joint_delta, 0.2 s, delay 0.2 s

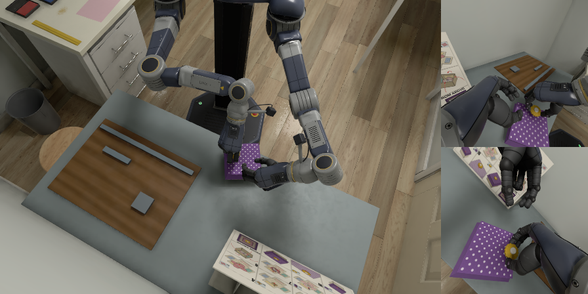R joints -11 87 -81 70 47 -91 78, 530 135 109, 0 -1 -100, 100 -1 0, 31, tips 15 23 124, 24 69 126, 6 69 125, -10 43 56, -22 41 51. L joints 24 78 -19 32 78 -108 -22, 593 200 186, -49 -51 -70, -72 69 0, 28, tips 15 -26 124, 24 -69 125, 6 -68 125, -10 -40 66, -21 -39 60. Torso joints 475. Base. Camera 951 170 1020, -43 -9 -90, -22 98 1

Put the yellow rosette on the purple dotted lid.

R451493499453489522493485t502520495i498489497m499491497r500500500l501499501 L499499500501500501501501t500500500i500500500r500500500l500500500 B500500500
